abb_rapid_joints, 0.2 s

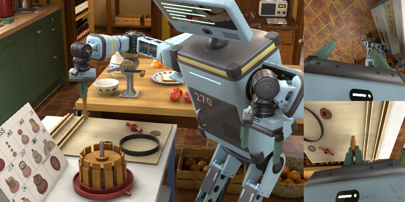R joints 104 92 -77 106 -89 93 -39, 379 -539 212, 1 0 -100, 80 -59 1, 7. L joints 134 90 -85 130 -72 110 -137, 306 411 310, -1 0 -100, 0 -100 0, 110. Torso joints 439. Base. Camera 1270 1205 944, -55 -75 -37, -81 59 0
T_ROB_R: MoveAbsJ [104.0,92.0,-76.9,106.1,-88.7,93.4,-39.3], vmax, fine, tool0;
T_ROB_R: g_MoveTo 6.8;
T_ROB_L: MoveAbsJ [133.9,90.4,-85.0,130.3,-72.3,110.0,-136.9], vmax, fine, tool0;
T_ROB_L: g_MoveTo 110.0;
Set_torso [439.0];
Set_base [0.0,0.0,0.0];

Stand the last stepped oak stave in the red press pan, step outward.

T_ROB_R: MoveAbsJ [104.2,87.5,-74.1,113.5,-87.3,96.1,-30.4], vmax, fine, tool0;
T_ROB_R: g_MoveTo 0.0;
T_ROB_L: MoveAbsJ [133.9,90.4,-85.0,130.3,-72.3,109.9,-137.0], vmax, fine, tool0;
Set_base [0.1,0.1,0.0];
